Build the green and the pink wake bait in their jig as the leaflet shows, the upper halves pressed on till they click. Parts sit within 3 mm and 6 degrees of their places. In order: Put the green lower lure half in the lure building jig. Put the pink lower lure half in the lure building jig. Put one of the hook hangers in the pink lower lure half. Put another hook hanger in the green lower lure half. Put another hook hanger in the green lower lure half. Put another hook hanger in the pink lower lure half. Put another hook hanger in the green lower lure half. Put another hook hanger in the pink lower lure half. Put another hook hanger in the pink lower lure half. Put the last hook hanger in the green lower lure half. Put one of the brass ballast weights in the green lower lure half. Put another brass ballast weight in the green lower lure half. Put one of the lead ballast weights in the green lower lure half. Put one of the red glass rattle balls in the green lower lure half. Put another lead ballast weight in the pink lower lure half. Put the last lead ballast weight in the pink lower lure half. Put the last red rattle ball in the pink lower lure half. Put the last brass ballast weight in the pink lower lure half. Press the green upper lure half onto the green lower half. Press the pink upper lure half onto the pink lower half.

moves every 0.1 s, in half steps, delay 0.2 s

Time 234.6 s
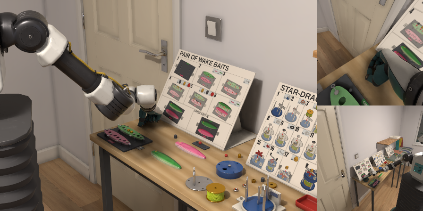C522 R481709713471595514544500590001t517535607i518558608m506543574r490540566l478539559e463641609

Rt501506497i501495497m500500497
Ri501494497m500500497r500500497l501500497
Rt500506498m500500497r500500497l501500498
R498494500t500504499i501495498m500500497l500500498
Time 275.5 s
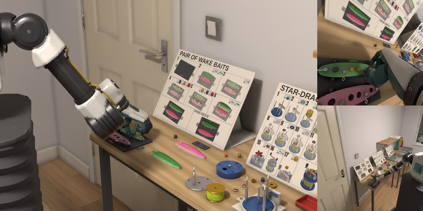C522 R479703676500600500599500514007t517531606i518563608m506543573r490540564l478540556e458648591

R595486512498516500500
R607494515500516500500l501500501
R611496515500518500500
R593506514500516498500
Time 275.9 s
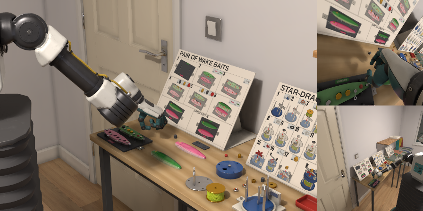C522 R495699678500600500600500504007t517531606i518563608m506543574r490540566l478540558e468640595

R564524510500514498500m500500501l500499501
R532530504500508498500
hold
hold
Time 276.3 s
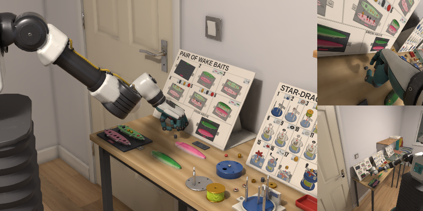C522 R512702680499600500600501494007t517531606i518563608m506543574r490540566l479539559e469637603

hold
hold
R498504498
R498510500500502500500
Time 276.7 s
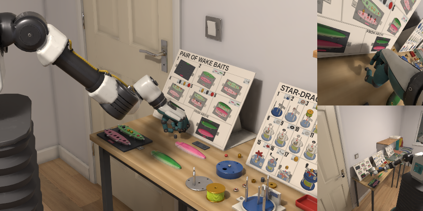C522 R514704680500600500600500493007t517531606i518563608m506543574r490540566l479539560e468638605

R496512500
R496510500
R498508498
R498504500
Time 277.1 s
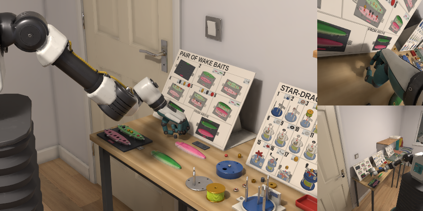C522 R514707680500600500600500492007t517531606i518563608m506543574r490540566l479539560e466639605

hold
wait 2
Rt500505501i500495500
hold
Rt500504500i500495500
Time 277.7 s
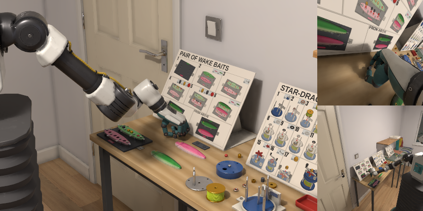C522 R514708680500600500600500492007t517531606i518563608m506543574r490540566l479539560e465640606

Ri501494500
Rt500498499i500498499m500500499
Rt501501498i501497497m500500497r500500498l501501498
Rt501503498i501497497r500500497
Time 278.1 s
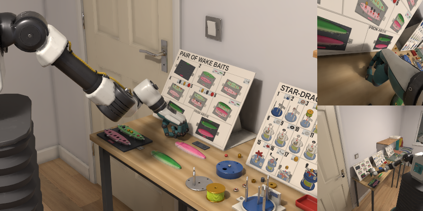C522 R514708680500600500600500492001t517535607i518558609m506543574r490540566l479539560e465640606

Rt501505498i501496498m500500497l501500497
Rt500504499m500500497r500500497l500500497
Rm500500497r500500497
R498492500m500500497r500500497l500500498
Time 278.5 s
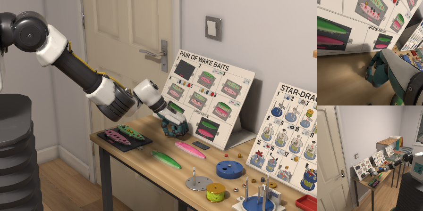C522 R514708680500600500600500492001t518534606i519557607m506543571r490540563l479539557e465640606

R498486500m500500497r500500497l501501498
R490468499500498500500
R472444496500494500500t500505498i500495498m500500497r500501497l500501498
R442440494500490500500
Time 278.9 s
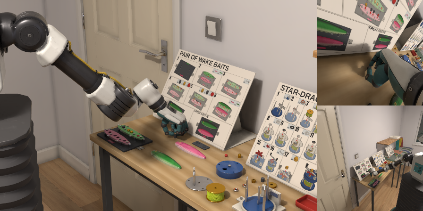C522 R514707680500600500600500492001t518534606i519557608m507543567r490540560l479540554e466640606

R410462492500488500500
R390482493500488500500t501505498m500501498r499501499l500501499
R384494493500490500500
R382498495500488502500
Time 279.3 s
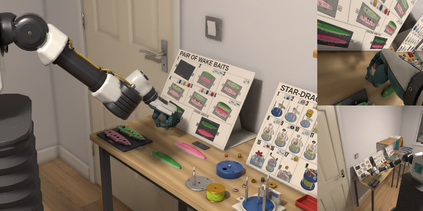C522 R503698680500600500600500498001t517535606i518557608m507543565r490541557l479541552e471636599

R384498495498488502500m500501499r500501499l500500499
R384498495498488500500
R384498493500490500500
R400506494500490500500
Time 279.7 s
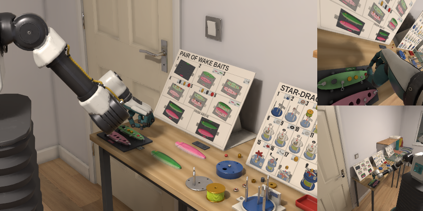C522 R479697678500600500600500507001t518535606i518557608m507545563r490542557l478542551e459647595

R428518496500492500500
R458520497
R484510499500498502500
hold
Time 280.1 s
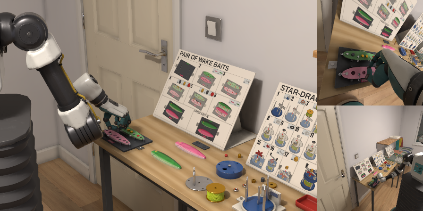C522 R459699677501600500599499514001t518535606i518557608m507545562r490543556l478542551e440657593

R500498500
hold
R496498500
R498502502
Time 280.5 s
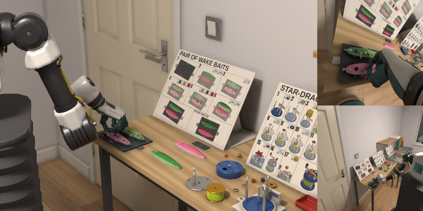C522 R457700677500600500599500514001t518535606i518557608m507545562r490543556l478542551e438658592

R498504502
R498504502
R498502500
R498504500
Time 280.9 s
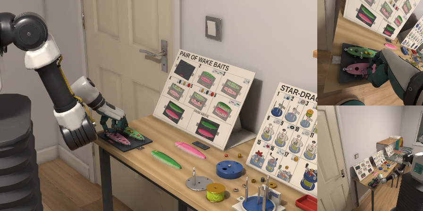C522 R457701677500600500599500515001t518535606i518557608m507545562r490543556l478542551e438658593

R498506498
R498508500
R500508500
hold
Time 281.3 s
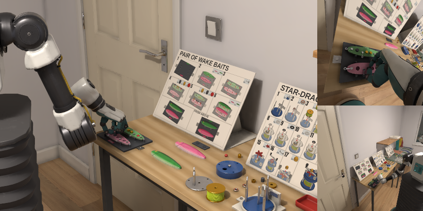C522 R457703677500600500599500514001t518535606i518557608m507545562r490543556l478542551e437658592

R498498500
hold
hold
R498498500t500502499i500497499
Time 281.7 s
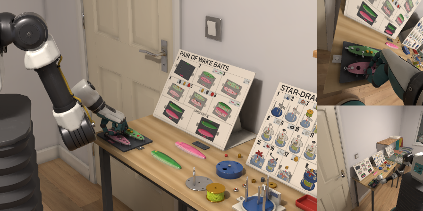C522 R457704677500600500599500514001t518535606i518557608m507545562r490543556l478542551e437658592

Rt499500500i500499500
Rt500498500i500502500
Rt500495501i499505500
Rt500495500
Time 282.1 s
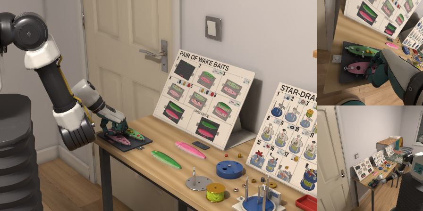C522 R457704677500600500599500514001t518535606i518557608m507545562r490543556l478542551e437658592

Rt500498500i499505500m500500501r500500501l500500501
Rm500499505r500500503l500499504
Ri500501499m500498507r500499503l500499503
R498490500m500498508r500498507l501498505
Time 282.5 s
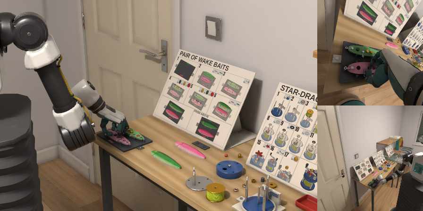C522 R457704677500600500599500514009t517530606i518562608m507545562r490542556l478542551e437658592

R498476500m500500506l501500503
R498468500m500500504r500500504l500501503
R498468500r500500502l500500502
R498476500m500500502r500500502
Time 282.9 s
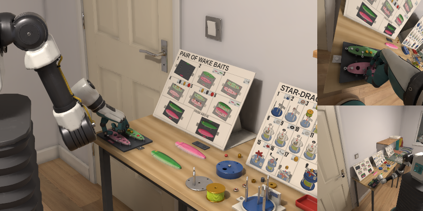C522 R457702677500600500599500514007t517531606i518563607m507543571r490540563l478540556e437658592

hold
Rl501500501
Rl501500501
hold
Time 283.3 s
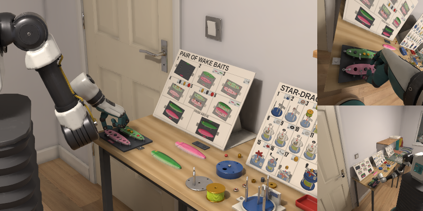C522 R457698677500600500599500514007t517531606i518563607m507543574r490540566l478540558e439658593

Rl500499501
hold
B497498500
B490496500
B483492500
B476489500
B470486500
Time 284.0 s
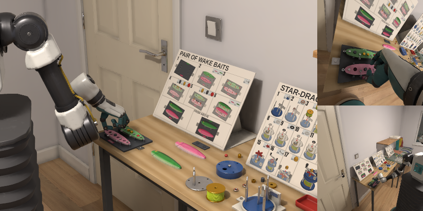C522 R458698676500600500599500514007t517531606i518563607m507543574r490541566l479539560e440658592

B465484500
B460482500
B456480500
B454479500
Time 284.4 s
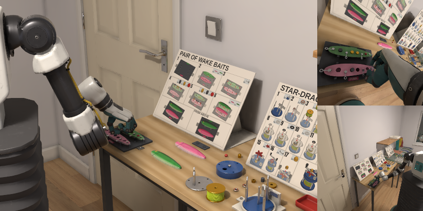C522 R466698665500600500599500514007t517531606i518563607m507543574r490541566l479539560e448658581

B452478500
B451477500
B452478500
B453478500
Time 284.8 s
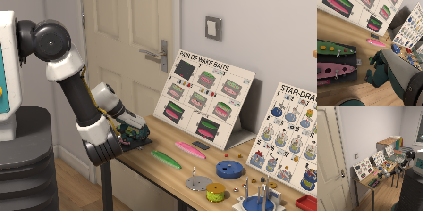C522 R479698649500600500599500514007t517531606i518563607m507543574r490541566l479539560e461658564

B456480500
B460482500
B464484500
B469486500
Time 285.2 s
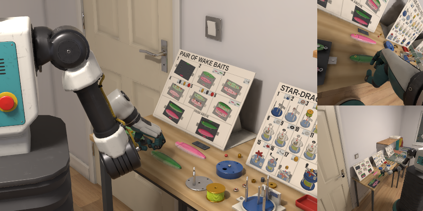C522 R492698631500600500599500514007t517531606i518563607m507543574r490541566l479539560e474658548

B476489500
B483492500
B490495500
hold
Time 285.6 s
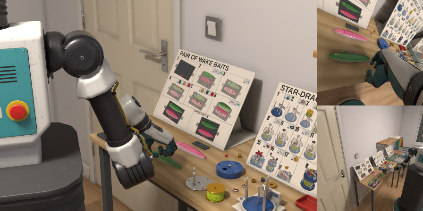C522 R500698620500600500599500514007t517531606i518563607m507543574r490541566l479539560e482658536

hold
hold
hold
hold
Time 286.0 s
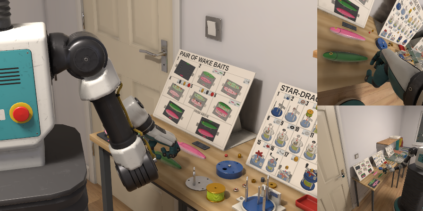C522 R502698618500600500599500515007t517531606i518563607m507543574r490541566l479539560e484658534

R524486494500508500500
R551476487500516500500
R581480479500522500500
R600490474500526500500
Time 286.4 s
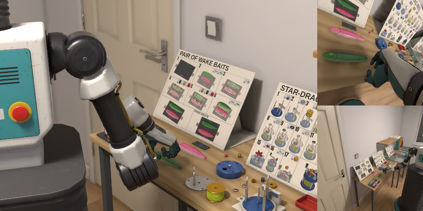C522 R504697617500600500599500513007t517531606i518563607m507543574r490541566l479539560e486657534

R610496471500528500500
R608496471500528500500
R610496471500530500500
R612494473500530500500
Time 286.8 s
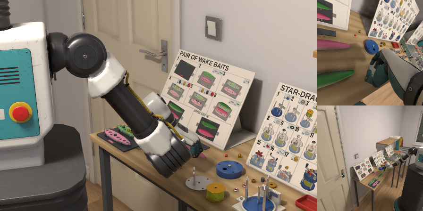C522 R524695612499600500600501495007t517531606i518563607m507543574r490541566l479539560e507645533

R610496473500528500500
R610496473498528500500
R610496471498528500500
R608496473500528498500
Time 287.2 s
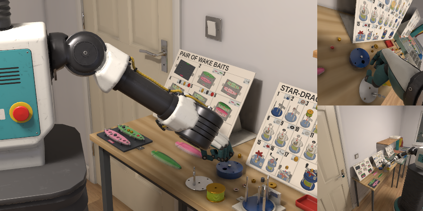C522 R547695606499600501597501474007t517531606i518563607m507543574r490541566l479539560e525626534

R608506473500528498500
R598520474500526498500
R569538478500522500500
R533548488500516500500
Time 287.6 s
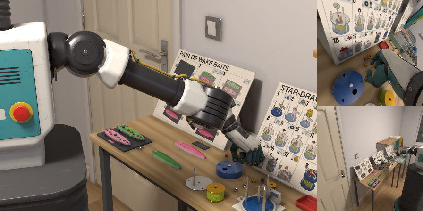C522 R571696601500600501589501455007t517531606i518563607m507543574r490541566l479539560e530618537

R506534496498510498500
hold
R492498500
hold
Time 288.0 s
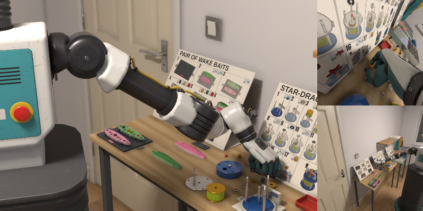C522 R582704598499600500582501443007t517531606i518563607m507543574r490541566l479539560e522629544

hold
R494502500
R494506502500498500500
R494508502
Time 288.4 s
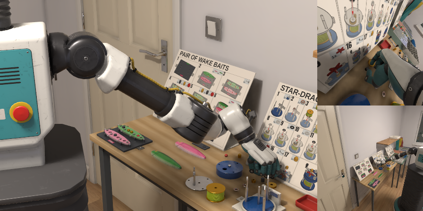C522 R581705598500600500582500443007t517531606i518563607m507543574r490541566l479539560e521629544

R496508500
R496506498
R496504498
hold
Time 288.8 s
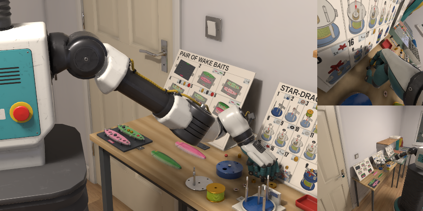C522 R581707598500600500583500444007t517531606i518563607m507543574r490541566l479539560e519631546

hold
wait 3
R498494500
hold
hold
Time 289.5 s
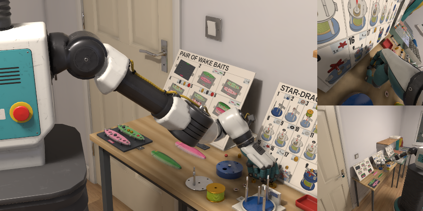C522 R581708598500600500583500444007t517531606i518563607m507543574r490541566l479539560e519632546

hold
R498494498
R500494498
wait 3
Rt500505500i500495500
hold
Ri501495500
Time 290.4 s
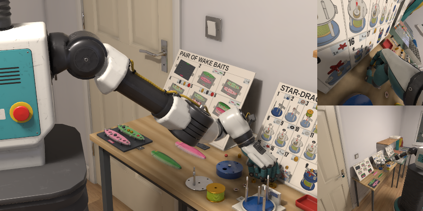C522 R581708598500600500583500444007t517531606i518563607m507543574r490541566l479539560e519632546

Rt500502500i501495500
Rt500498499i500499499
R498496500t500500498i500498498m500500498r500500498l500501498
R498496500t501503498i501497498m500500497r500500497l501500497
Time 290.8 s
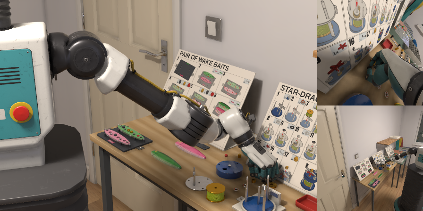C522 R581708598500600500583500444001t517535607i519558608m507543574r490541566l479539560e519632546

Rm500500497l501501497
Rt501504499i501497499m500500497r500500497l501501497
Ri500496499m500500497r500500497
Rm500500497l500500498
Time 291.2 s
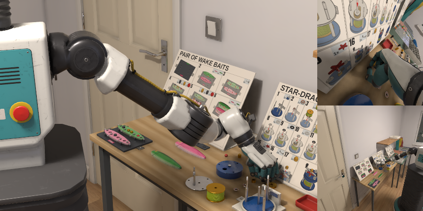C522 R581708598500600500583500444001t518535605i519557607m507543572r490540563l479539557e519632546

Rm500500497r500500497l500500498
R496492498t500504498i501495498m500500497l500500498
R496484498m500500497r500501497l500501498
R492466505502494500500
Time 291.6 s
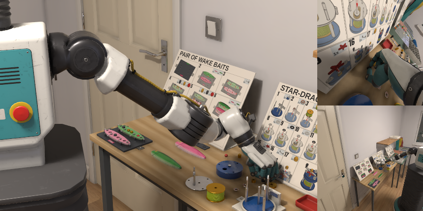C522 R581708598500600500583500444001t518535606i519557608m507544568r490540561l479540555e519632546

R477442513502482500500t500505498m500501497r500501498l500501498
R450438527500470500500
R421458543498462500500
R402480556498460500500t501505498m500501499r499501499
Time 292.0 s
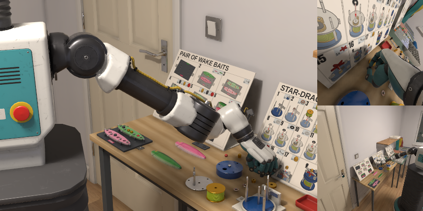C522 R580702600500600501586500449001t518534606i519556608m507544565r490541557l478541552e524626541

R398492562500460500500
R400496564500460500500
R400496562500460500500
R398498562500460502500
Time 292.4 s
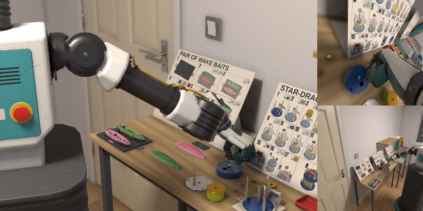C522 R561696610501600500597500475001t518535606i519557608m507545563r490542556l478542551e525627538

R400498560500462500500
R400498560500460500500
R398496562502460500500
R400498560502460500500
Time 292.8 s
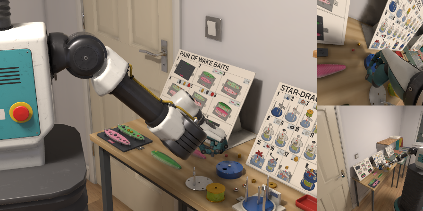C522 R541696623500600500600500503001t518535606i519557608m507545562r490542556l478542551e512640541

R400498560500460500500
R400498560500460500500
R402498560502460500500
R400498560502460500500
